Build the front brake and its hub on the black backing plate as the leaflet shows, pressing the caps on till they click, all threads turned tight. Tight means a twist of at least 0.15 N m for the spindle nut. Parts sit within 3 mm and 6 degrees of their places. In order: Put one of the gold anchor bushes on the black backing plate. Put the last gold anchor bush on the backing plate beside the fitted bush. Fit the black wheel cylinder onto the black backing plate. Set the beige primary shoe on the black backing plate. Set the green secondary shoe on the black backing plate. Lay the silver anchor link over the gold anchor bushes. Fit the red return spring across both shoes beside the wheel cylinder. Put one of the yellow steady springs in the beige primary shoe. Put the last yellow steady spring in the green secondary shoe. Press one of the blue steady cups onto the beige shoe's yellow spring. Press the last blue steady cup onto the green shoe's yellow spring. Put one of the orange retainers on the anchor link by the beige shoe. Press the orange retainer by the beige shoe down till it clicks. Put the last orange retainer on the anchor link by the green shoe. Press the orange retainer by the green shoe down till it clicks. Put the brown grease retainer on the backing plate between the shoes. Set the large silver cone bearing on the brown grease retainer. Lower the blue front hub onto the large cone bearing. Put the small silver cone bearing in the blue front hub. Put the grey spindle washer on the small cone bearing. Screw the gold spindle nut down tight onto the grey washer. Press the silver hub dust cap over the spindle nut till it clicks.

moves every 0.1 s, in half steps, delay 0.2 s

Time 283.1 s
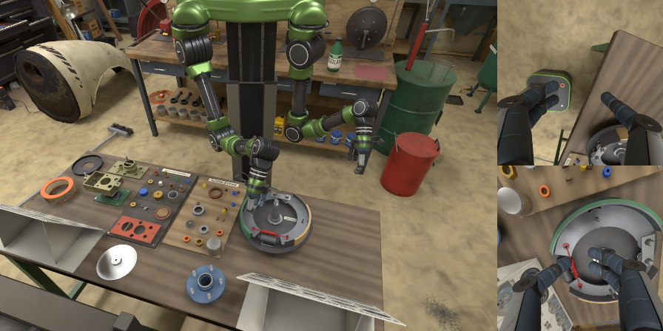C542 R501704429501600499552501586023t500479645i512520646m488520647e466688511 L610700478499600499495499400062t500540645i512461647m488461647e556697537

R391540613502544501500
R391540613502544501500
R388540614502544501500
R391540613502546501500
R389540612502546501500
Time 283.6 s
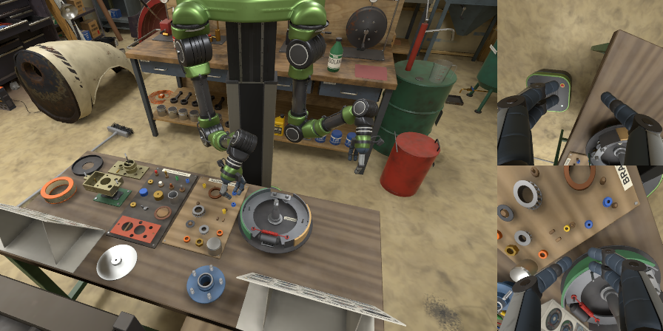C542 R478712452501600499576500565023t500479645i512520646m488520647e451696532 L610700478499600499495499400062t500540645i512461647m488461647e556697536

R392540611501544503500
R395540609502542501500
R402540601502540501500
R418538585502534501500
R439534564499526502500
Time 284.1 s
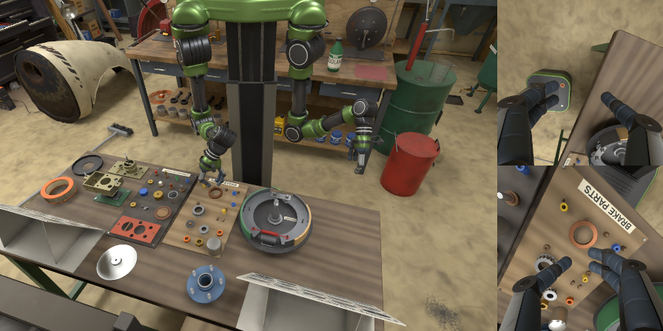C542 R455720475501600500593500537023t500479645i512520646m488520647e439695557 L610700478499600499495499400062t500540645i512461647m488461647e556697536

R463526541499516502500
R481514521
R493506508
hold
hold
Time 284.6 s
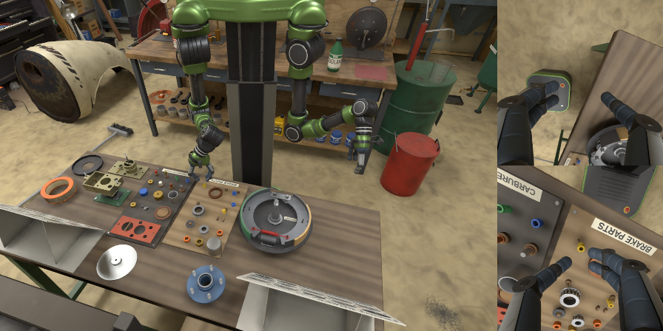C542 R445726485500600499597500523023t500479645i512520646m488520647e436693569 L610700478499600499495499400062t500540645i512461647m488461647e556697536

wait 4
R500500500
hold
hold
R499518502
R499536502502500501500
R499548502
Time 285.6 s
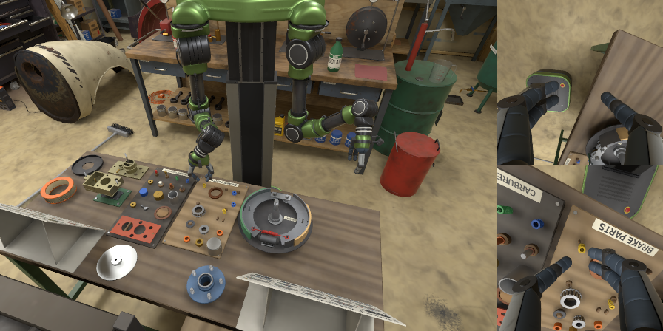C542 R445726485500600500597500523023t500479645i512520646m488520647e436693568 L610700478499600499495499400062t500540645i512461647m488461647e556697536

R500546500
R499538502
R499528502
R499516502
hold
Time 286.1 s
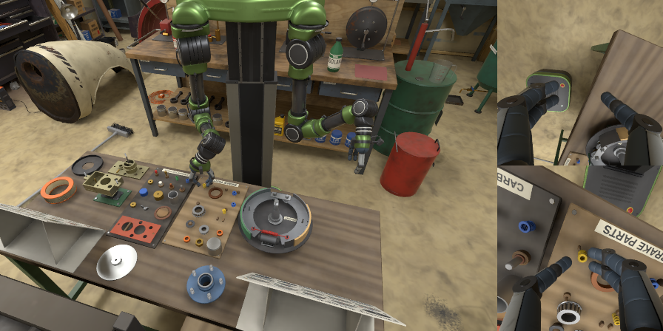C542 R445735485499600501597501523023t500479645i512520646m488520647e436692569 L610700478499600499495499400062t500540645i512461647m488461647e556697536

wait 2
R499502502t500503500i500497500m500496500
Rt500504500i500496500m500495500
Rm500495500
Rt500504501i500496501m500495500
Rt500504501i500496501m500495500
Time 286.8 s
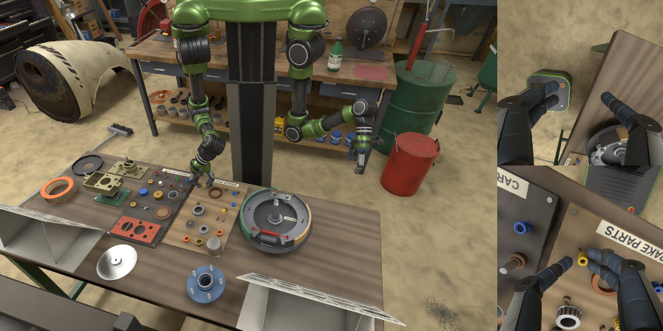C542 R445737485499600500597500523017t500482645i512517646m488516647e436692570 L610700478499600499495499400062t500540645i512461647m488461647e556697536

Rt500504500i500495500m500495500
Rt500506500i500494500m500495500
Rt500506500i500494500m500495500
Rt500501500i500499500m500494500
Rt500503498i500497498m500497498
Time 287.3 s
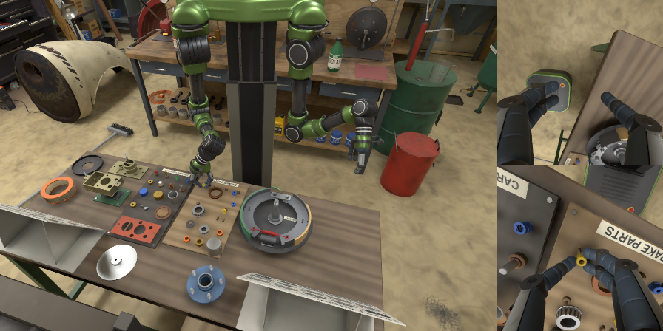C542 R445737485499600500597500523007t500487646i512512647m488510647e436692570 L610700478499600499495499400062t500540645i512461647m488461647e556697536

Rt500506496i500494497m500496497
R502498501t500509496m500496497
R506480501500498500500t500506497i500495498m500497498
R516458495500492500500t500505498
R545436486500480500500m500497499
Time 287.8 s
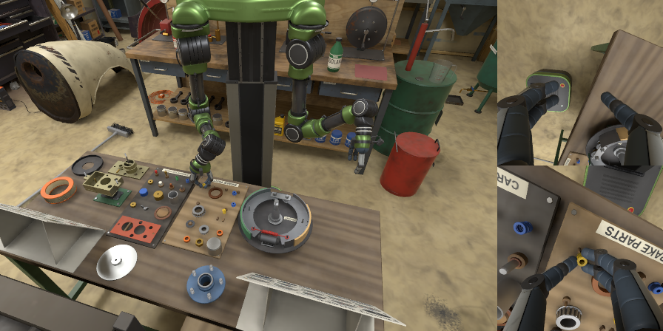C542 R445737485499600500597500523003t500489645i512511647m488508646e436692570 L610700478499600499495499400062t500540645i512461647m488461647e556697536

R576424474501468498500i500494498m500496499
R603424464501458498500t500505498
R616428457501454498500t500506498i500494497
R621434451500454500500t500507498i500493497m500495498
R624438446498454499500t500507497i500492497
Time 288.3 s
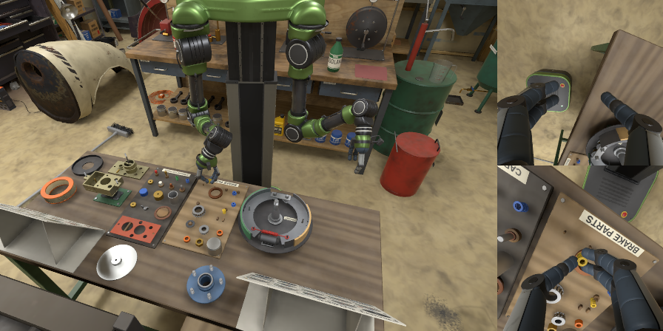C542 R456725481499600501593500538003t500489645i512511647m488508646e436694561 L610700478499600499495499400062t500540645i512461647m488461647e556697536

R625440441499456497500
R622442438501456498500
R621444432501458498500
R620446430501458498500
R619448427499460497500
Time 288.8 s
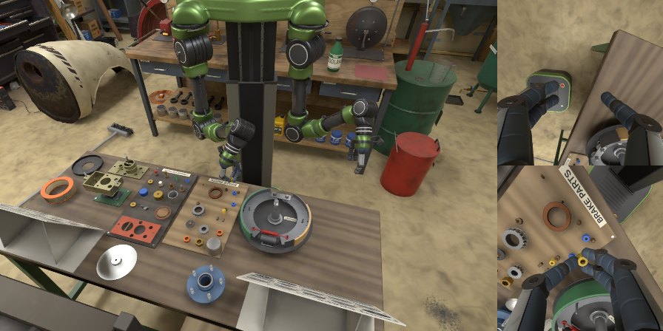C542 R484711468499600501573500568001t500490644i512511647m488507646e451696536 L610700478499600499495499400062t500540645i512461647m488461647e556697536

R619448427498462499500
R617450426498462499500
R616450423498464499500
R614454419499464497500
R615458418499464497500
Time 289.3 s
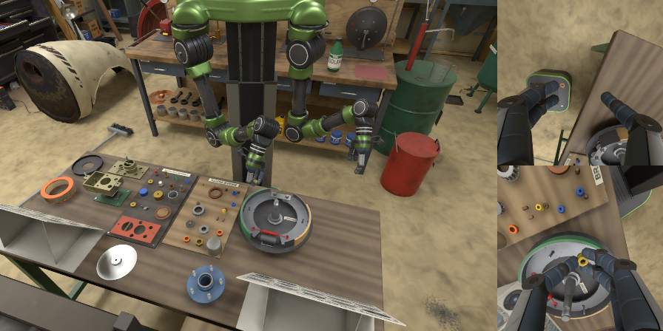C542 R510700452499600501550500586001t500490644i512511647m488506646e470689518 L610700478499600499495499400062t500540645i512461647m488461647e556697537

R614466415499466497500
R615478413498466499500t500506498i500491496m500497499
R613498412498468499500
R608522414499468497500
R589552428499474497500
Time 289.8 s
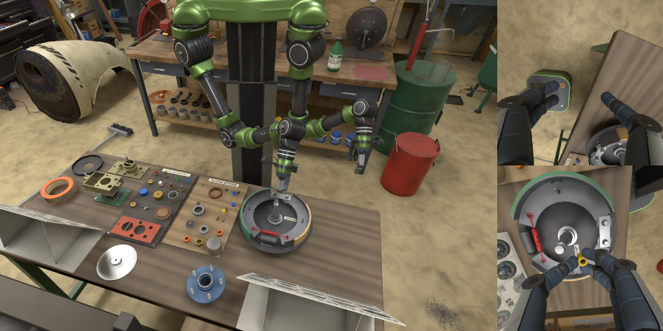C542 R535693434499600501527499596001t500490644i512511647m488506646e487676503 L610700478499600499495499400062t500540645i512461647m488461647e556697537

R564576447497482496500
R535578469497490496500
R516566488
R504540497
hold
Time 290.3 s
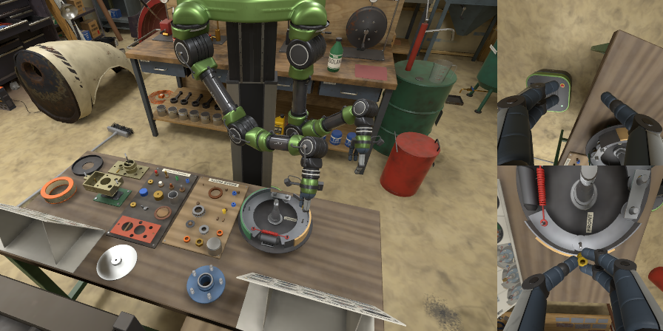C542 R550703422499600501512499599001t500490645i512510646m488506645e493669497 L610700478499600499495499400062t500540645i512461647m488461647e556697537

R497506501
Ri500491496m500499499
R496500503500500500500
hold
R498502503501500503500
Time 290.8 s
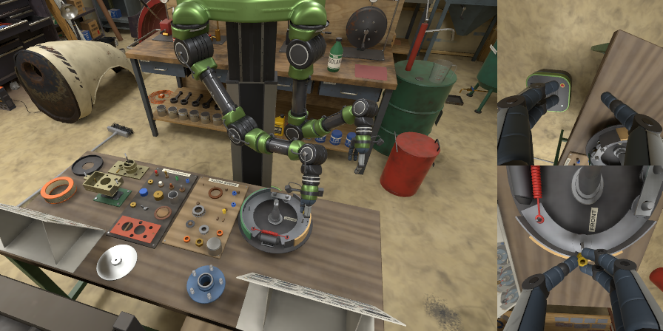C542 R551709421500600500512500599001t500490645i512510646m488506645e492670498 L610700478499600499495499400062t500540645i512461647m488461647e556697537

R497508505503500506500
R497516505505500507500
R496520503505500507500
R496524503
R496524503
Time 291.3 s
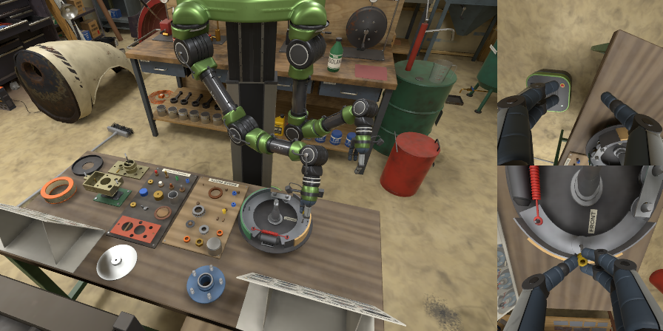C542 R551710422497600502512498599001t500490645i512510646m488506645e493669497 L610700478499600499495499400062t500540645i512461647m488461647e556697537

R498526503
R498532503
R499534502
R499534502
R499526502
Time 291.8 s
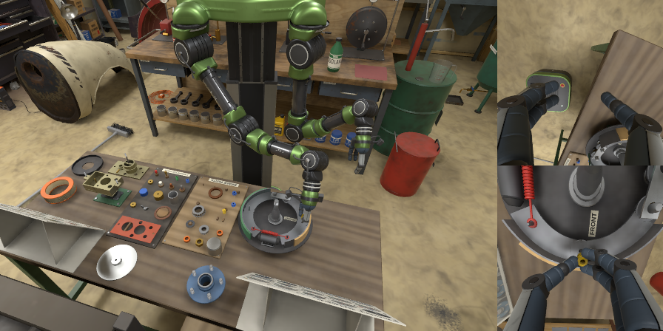C542 R551717422495600503512497599001t500490645i512510646m488506645e493669497 L610700478499600499495499400062t500540645i512461647m488461647e556697537

hold
hold
hold
hold
hold
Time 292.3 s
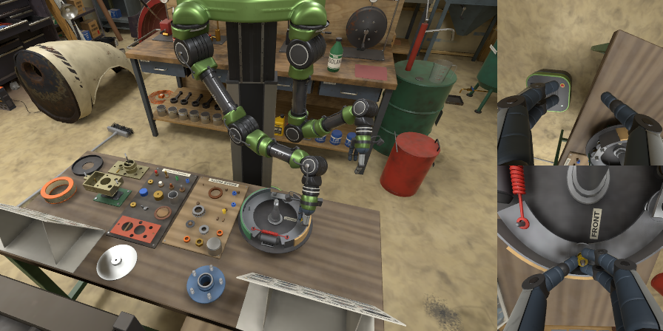C542 R551721422495600503512497599001t500490645i512510646m488506645e493669497 L610700478499600499495499400062t500540645i512461647m488461647e556697537

hold
R496496503i500490496m500499501
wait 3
Rt500505498i500493497m500499499
R497496501t500502500i500497499
R497492501t500499500i500501500m500501500
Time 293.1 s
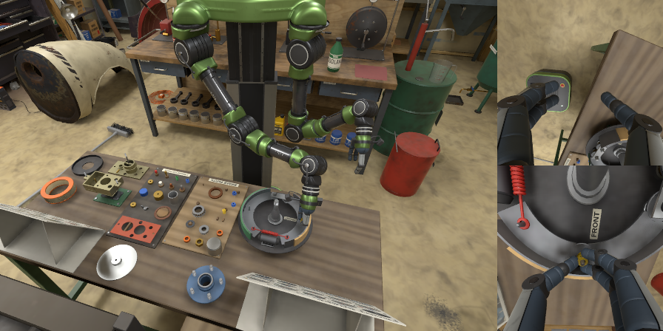C542 R551721422495600503512497599001t500490645i512510646m488506646e493669497 L610700478499600499495499400062t500540645i512461647m488461647e556697537

R499486502t500498500i500502500m500503501
R499464502500504496500t500497500i500503500m500504501
R501444503501512489500t500496499i500504499m500505500
R502440501505530475500t500493500i500508500m500514500
R503454499509550459500t500493501i500508500m500515500
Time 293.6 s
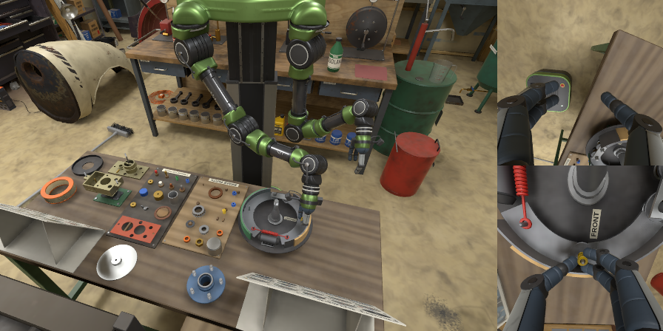C542 R551719422496600503512497599006t500488645i512513647m488508646e493669497 L610700478499600499495499400062t500540645i512461647m488461647e556697537

R503474495511564449500t500495501i500504500m500509500
R503486490513572443500m500502500
R500490484513574443500i500499500
R497492480515576444500m500498500
R491488475516576447500
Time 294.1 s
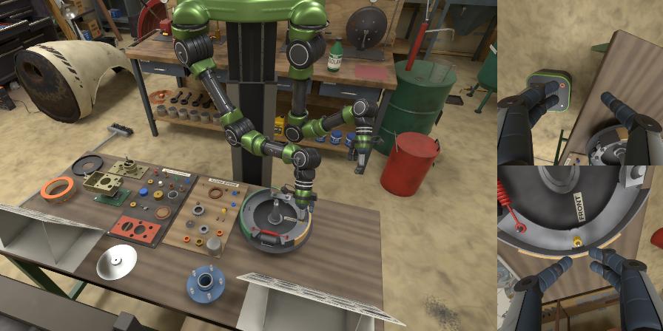C542 R552710421525597505542484589024t500480646i512521647m488522646e488671496 L610700478499600499495499400062t500540645i512461647m488461647e556697537

R486486472517578450500
R478482469517578450500
R470482467518580451500
R462482465519580453500
R456482464521580454500
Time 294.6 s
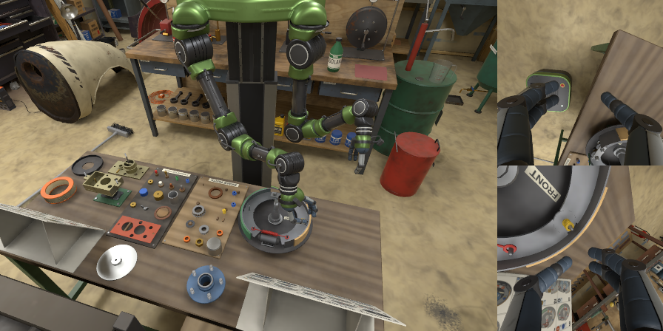C542 R551707415562578489572450548023t500480646i512520647m488520646e479677497 L610700478499600499495499400062t500540645i512461647m488461647e556697537

R449482464523580455500
R442484468524580456500
R435486468525580459500
R428488473529580461500
R423490478528580463500
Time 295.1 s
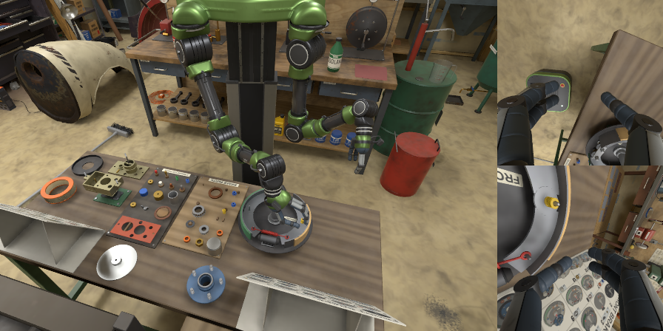C542 R543704407570561463566425501023t500480646i512520647m488520646e472680498 L610700478499600499495499400062t500540645i512461647m488461647e556697537

R416496483529580464500
R413500488531578465500
R409504495535578467500
R409506502536578468500
R409510511538578469500
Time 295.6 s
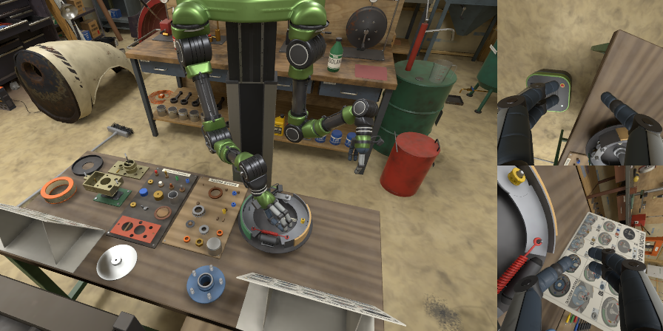C542 R527702401556555437530417454023t500480646i512520647m488520646e465684502 L610700478499600499495499400062t500540645i512461647m488461647e556697537

R409512520538576469500
R406516528540576470500
R410518537542574473500
R413520545544574474500
R417518554546572475500
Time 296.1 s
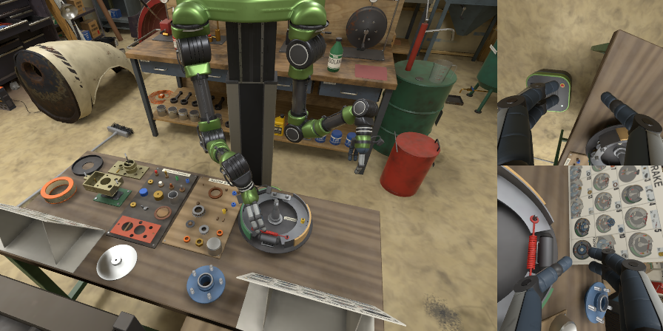C542 R507705403531563429478432430023t500480646i512520647m488520646e458688506 L610700478499600499495499400062t500540645i512461647m488461647e556697537

R421520563548572476500
R425516573549570477500
R430516580551570478500
R438512587553568479500
R447510587552564481500
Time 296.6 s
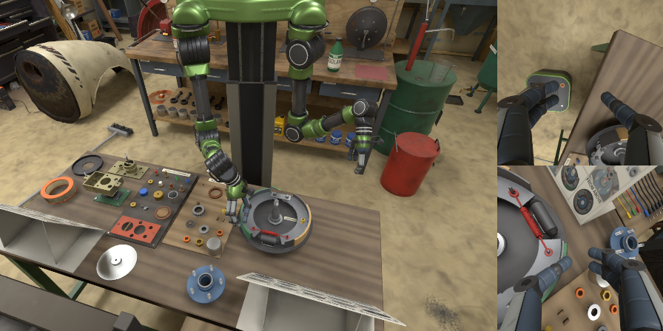C542 R490709414509582444432464436023t500480646i512520647m488520646e453691512 L610700478499600499495499400062t500540645i512461647m488461647e556697537

R464506565539544488500
R481502538522524494500
R492500514508508498500
hold
hold
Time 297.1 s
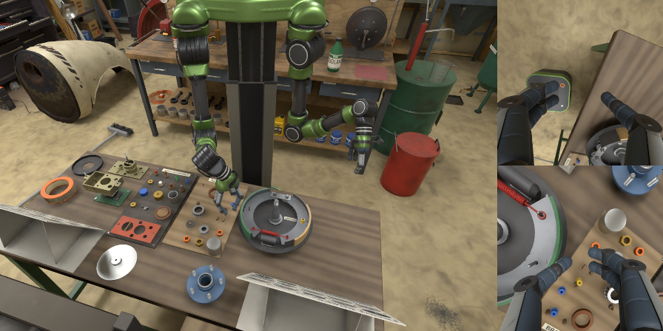C542 R480712430502595470409490461023t500480646i512520647m488520646e449693517 L610700478499600499495499400062t500540645i512461647m488461647e556697537

hold
R485508535519518495500
R473520569536534493500
R463544590547536494500
R466562584541524500500
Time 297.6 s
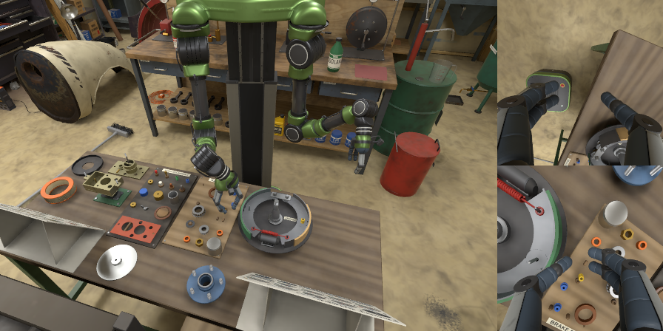C542 R478713435502598479405495468023t500480646i512520647m488520646e448693519 L610700478499600499495499400062t500540645i512461647m488461647e556697536

R475568561530510503500
R482560540518500505500
R491538520
hold
hold
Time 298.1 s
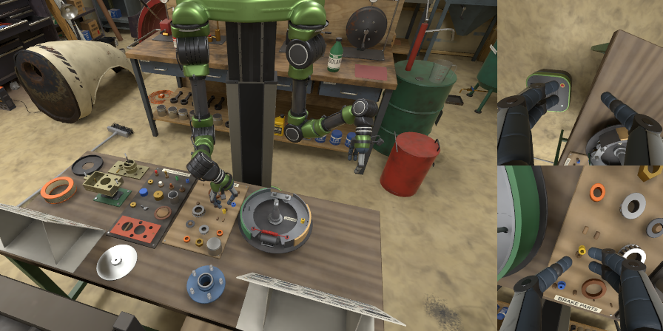C542 R472725447500600499403500477023t500480646i512520647m488520646e447695525 L610700478499600499495499400062t500540645i512461647m488461647e556697537

hold
hold
R498516503501500498500
R499534506
R499548506
R500548504
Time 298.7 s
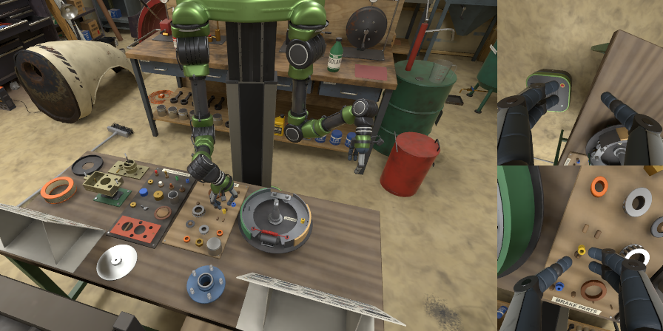C542 R472728448500600500403500477023t500480646i512520647m488520646e446695526 L610700478499600499495499400062t500540645i512461647m488461647e556697536

R499538502
R499528502
R499516502
hold
hold
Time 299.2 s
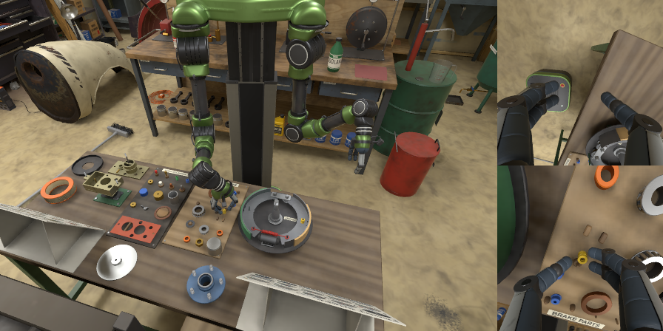C542 R473736448500600500403500477023t500480646i512520647m488520646e446695528 L610700478499600499495499400062t500540645i512461647m488461647e556697536

hold
R499500502t500504500i500496500m500496500
Rt500505500i500495500
R499502502t500505500i500495500m500495500
Rt500505500i500495500m500495500
Rt500505500i500495500m500495500
Rt500505500i500495500m500495500
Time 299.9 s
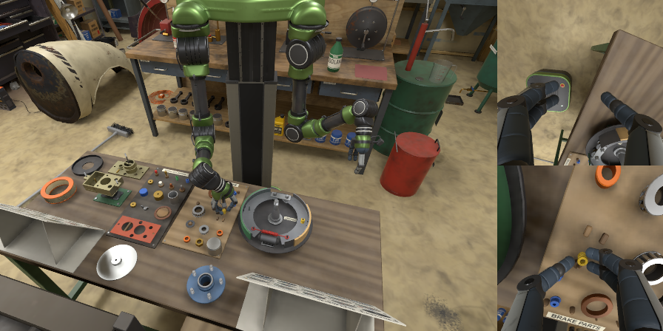C542 R472737448500600500403500477014t500484646i512515647m488515646e446695528 L610700478499600499495499400062t500540645i512461647m488461647e556697536

Rt500505500i500498500m500495500
Rt500500499i500500499m500495500
Rt500500499m500495500
Rm500494499
Rt500506499i500496500m500499499
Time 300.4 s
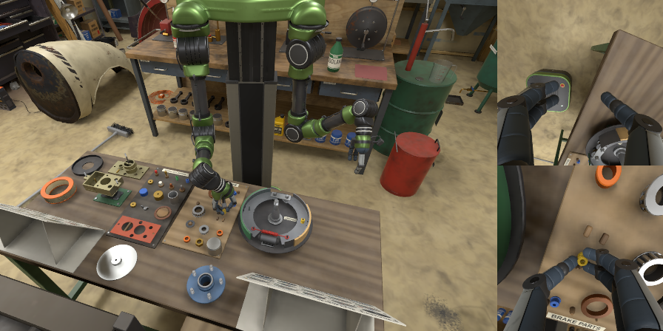C542 R473737448500600500403500477006t500488646i512513647m488509647e446695528 L610700478499600499495499400062t500540645i512461647m488461647e556697536

R500494500t500509497i500494498m500497498
R503476495497500498500t500510496i500492497m500495497
R505454482489498499500t500507497m500495498
R508434461474484501500t500504499i500493498m500498499
R511426440458468506500
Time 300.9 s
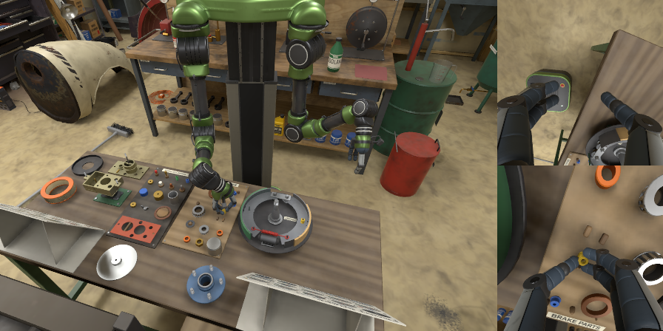C542 R473735447501600499403500477002t500491645i512513647m488507646e446695528 L610700478499600499495499400062t500540645i512461647m488461647e556697536

R515430428446452511500
R520440424442442513500t500505498
R524448429442436518500
R527452431444434519500
R534454439444432522500
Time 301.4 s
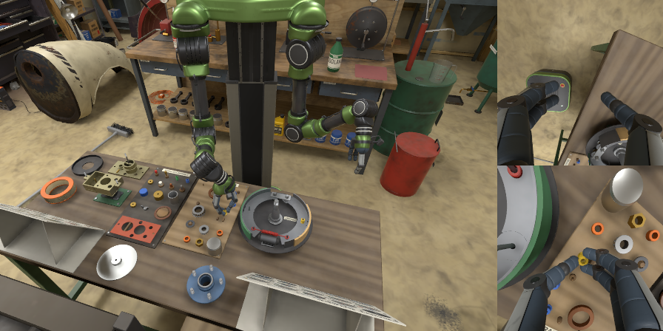C542 R475722435500596471411487456002t500490645i512512647m488507646e448694524 L610700478499600499495499400062t500540645i512461647m488461647e556697536

R538458445446430522500
R544458454450426524500
R548460460451426525500
R550462468454424529500
R552466477456424530500
